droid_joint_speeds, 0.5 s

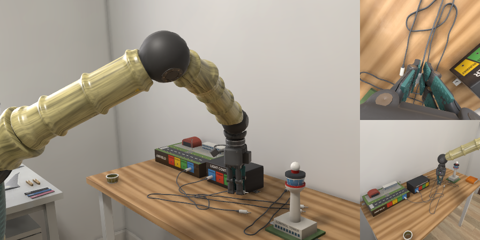R joints 135 48 17 93 -58 -58 92, 752 -520 65, 0 0 -100, 97 24 0, 10. Torso joints 561. Camera -357 -1248 594, 74 64 -21, 65 -76 -5

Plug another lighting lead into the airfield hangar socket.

[-0.12, -0.20, 0.21, 0.08, -0.01, 0.02, -0.20, 1.00, -0.001]
